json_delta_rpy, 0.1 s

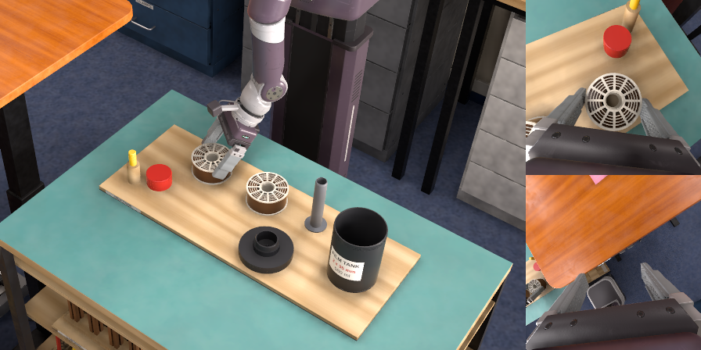R 239 -463 1184, 38 -6 -92, -37 -92 -9, 94. L 409 68 873, 40 -33 -86, -63 -77 0, 94. Base. Camera 1538 908 2212, -60 -38 -70, -57 82 5

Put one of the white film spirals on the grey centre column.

{"left": {"position": {"x": 0.6, "y": -0.6, "z": -0.3}}}
